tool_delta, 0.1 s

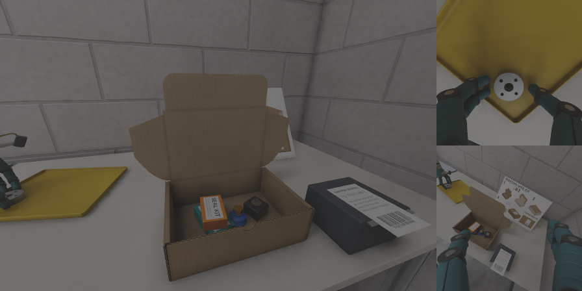R 220 -165 201, -39 59 71, 69 -32 65, 126, tips 0 -75 146, 12 74 147, -12 74 147. L -518 250 329, 8 99 8, 71 0 -70, 63, tips 0 41 145, 12 -40 146, -12 -40 147. Base. Camera 275, 0 35 94, 100 0 0

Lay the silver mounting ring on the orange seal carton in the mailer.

R500500500i500500500m500500500 L500500503500500500501t500500500i500500500m500499500 B500500500
